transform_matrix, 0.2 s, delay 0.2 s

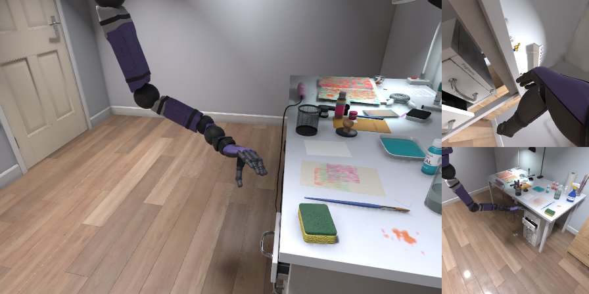R 524 -210 269, 35 -68 -64, 70 -27 66, 93, tips 15 -10 122, 21 103 119, 4 105 123, -13 105 119, -28 102 98. Base. Camera 610 -987 803, -20 86 -47, 98 22 -2
matrix: 0.625 0.700 0.345 0.524 0.678 -0.269 -0.684 -0.210 -0.386 0.662 -0.643 0.269; gripper: 0.093; thumb: 0.015 -0.010 0.122; index: 0.021 0.103 0.119; middle: 0.004 0.105 0.123; ring: -0.013 0.105 0.119; little: -0.028 0.102 0.098
base: 0.000 0.000 0.000

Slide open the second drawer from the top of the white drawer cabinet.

matrix: 0.625 0.700 0.346 0.525 0.678 -0.269 -0.684 -0.210 -0.386 0.662 -0.643 0.229
